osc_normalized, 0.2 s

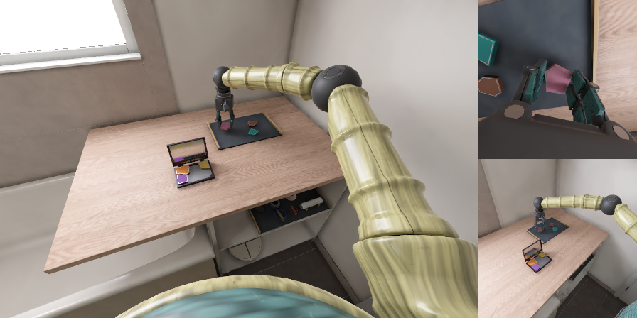R 964 -63 54, 0 0 -100, 26 97 0, 47. Camera 132 -12 602, 71 -10 -69, -14 -99 0

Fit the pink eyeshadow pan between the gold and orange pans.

[-0.279, 0.008, 0.041, -0.001, -0.003, 0.059, 0.33]
